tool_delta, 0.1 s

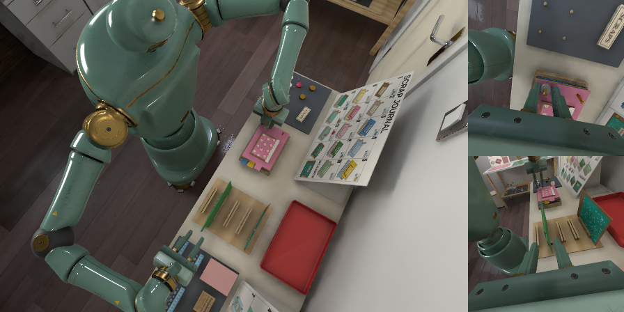R -121 794 -1, 45 50 74, 87 -4 -50, 30. L 122 860 410, 0 100 1, 87 1 -50, 24. Base. Camera 920, 0 95 31, 100 0 0

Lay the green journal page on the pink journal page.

R500500545500501500500 L531500487500500498500 B500500500
